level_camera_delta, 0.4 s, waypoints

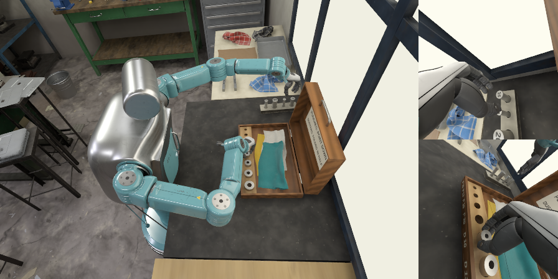R 65 963 691, 1 100 3, 64 -3 77, 20, tips 14 28 124, 21 63 126, 4 63 125. L 323 871 995, 0 100 0, -85 0 -52, 36, tips 15 -21 125, 21 -72 126, 4 -72 125. Base. Camera 1005, -9 77 63, 99 12 0

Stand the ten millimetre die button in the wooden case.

R499502499500500500485t502516496i499488496m500495498 L500500500500500500499t500500500i500500500m500500500 B500500500
